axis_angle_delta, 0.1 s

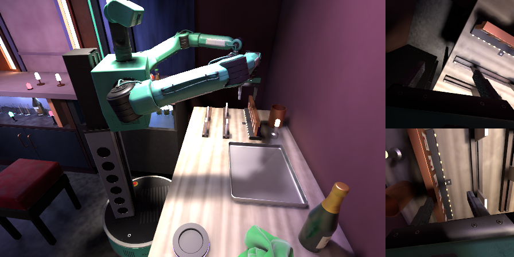R 676 24 179, 0 -1 -100, -95 31 0, 69. L 688 271 215, -1 0 -100, -5 -100 0, 100. Base. Camera 207 -924 614, 14 84 -53, 99 -17 -1

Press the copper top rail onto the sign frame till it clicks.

right position: -3.5 0.0 1.4; rotation: -0.39 0.92 -0.09 0.2; gripper: 7.2
left position: -2.0 0.6 0.5; rotation: -0.37 0.91 0.18 0.3
base: 0.0 0.0 0.0
